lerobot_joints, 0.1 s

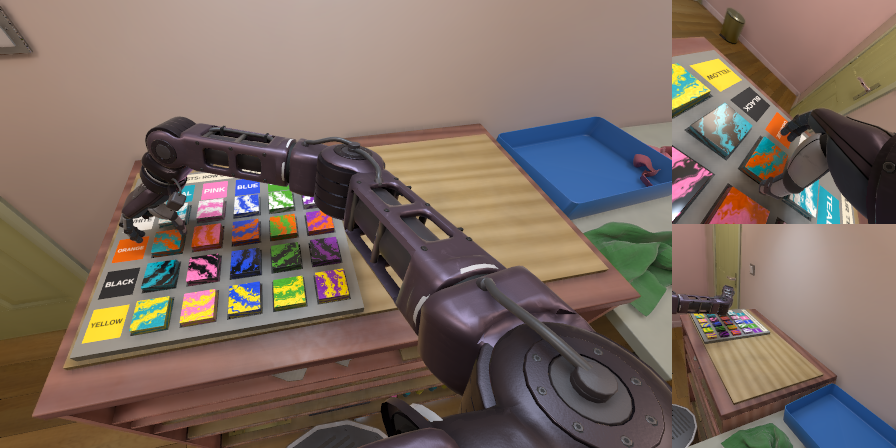R joints 77 15 -76 66 87 -60 -23, 586 60 943, 0 0 -100, 36 93 0, 64, tips 13 2 104, 20 78 105, 5 78 105, -8 34 52, -18 33 46. Torso joints 659. Base. Head -31 49. Camera 118 -41 1376, 55 -34 -76, -52 -86 0
{"j1.pos": 77.1, "j2.pos": 14.7, "j3.pos": -75.8, "j4.pos": 66.2, "j5.pos": 87.5, "j6.pos": -60.1, "j7.pos": -22.8, "grip.pos": 79, "thumb_x.pos": 12.8, "thumb_y.pos": 1.6, "thumb_z.pos": 104.4, "index_x.pos": 19.8, "index_y.pos": 78.3, "index_z.pos": 105.0, "middle_x.pos": 5.1, "middle_y.pos": 77.6, "middle_z.pos": 104.7, "ring_x.pos": -8.1, "ring_y.pos": 34.1, "ring_z.pos": 51.7, "little_x.pos": -18.4, "little_y.pos": 33.3, "little_z.pos": 46.3, "t1.pos": 658.6, "forward.pos": 0.0, "left.pos": 0.0, "turn_left.pos": 0.0, "pan.pos": -31.2, "tilt.pos": 49.5}

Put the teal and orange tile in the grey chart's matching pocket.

{"j1.pos": 78.4, "j2.pos": 14.8, "j3.pos": -77.3, "j4.pos": 66.1, "j5.pos": 89.0, "j6.pos": -59.6, "j7.pos": -22.6, "grip.pos": 76, "thumb_x.pos": 12.8, "thumb_y.pos": 2.4, "thumb_z.pos": 104.4, "index_x.pos": 19.7, "index_y.pos": 76.4, "index_z.pos": 105.1, "middle_x.pos": 5.1, "middle_y.pos": 76.9, "middle_z.pos": 105.2, "ring_x.pos": -8.2, "ring_y.pos": 33.7, "ring_z.pos": 53.6, "little_x.pos": -18.3, "little_y.pos": 32.8, "little_z.pos": 47.5, "t1.pos": 659.2, "forward.pos": -0.1, "left.pos": 0.0, "turn_left.pos": 0.0, "pan.pos": -31.2, "tilt.pos": 49.5}
